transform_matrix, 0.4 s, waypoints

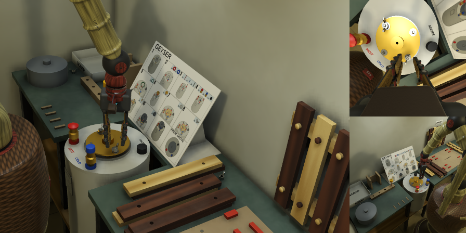R 426 5 89, -1 0 -100, 91 -42 0, 34. Base. Camera 5 -1181 986, 40 75 -54, 90 -43 7
matrix: 0.420 0.907 -0.006 0.426 0.907 -0.420 -0.002 0.005 -0.004 -0.004 -1.000 0.089; gripper: 0.034
base: 0.000 0.000 0.000

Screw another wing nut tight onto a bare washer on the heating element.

matrix: -0.523 0.852 -0.005 0.426 0.852 0.523 -0.007 0.006 -0.004 -0.008 -1.000 0.089
